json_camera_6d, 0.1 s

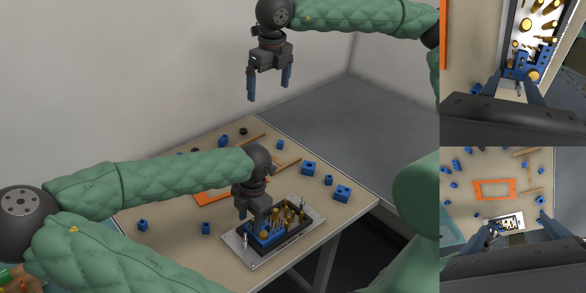R 130 -153 1030, 2 79 61, 80 -37 47, 110. L 81 201 1025, 1 79 61, 59 48 -64, 50. Camera 1653, -1 -79 -61
{"right": {"position": [0.130, -0.153, 1.030], "rotation": [-0.597, -0.482, 0.641, 0.802, -0.374, 0.466], "gripper": 0.110}, "left": {"position": [0.081, 0.201, 1.025], "rotation": [0.804, -0.371, 0.464, 0.594, 0.485, -0.642], "gripper": 0.050}}

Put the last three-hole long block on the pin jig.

{"right": {"position": [0.130, -0.153, 1.030], "rotation": [-0.597, -0.483, 0.640, 0.802, -0.374, 0.466], "gripper": 0.110}, "left": {"position": [0.075, 0.192, 1.026], "rotation": [0.804, -0.371, 0.464, 0.594, 0.485, -0.642], "gripper": 0.056}}
